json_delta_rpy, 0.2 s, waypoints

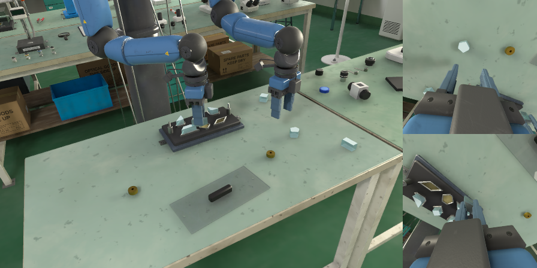R 375 -77 108, 0 0 -100, 68 -74 0, 17. L 498 159 94, 0 -1 -100, 8 -100 0, 54. Base. Camera 1024 -517 596, -68 46 -57, 60 79 -7

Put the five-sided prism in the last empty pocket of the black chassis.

{"right": {"position": {"x": -11.3, "y": 32.3, "z": 0.2}, "rotation": {"roll": 0.0, "pitch": 0.0, "yaw": 9.5}, "grip": 0.00}, "left": {"position": {"x": 28.6, "y": 21.1, "z": -17.1}, "rotation": {"roll": 0.3, "pitch": 0.0, "yaw": -4.3}}, "base": {"forward": 0.0, "left": 0.1, "turn_left": 0.0}}
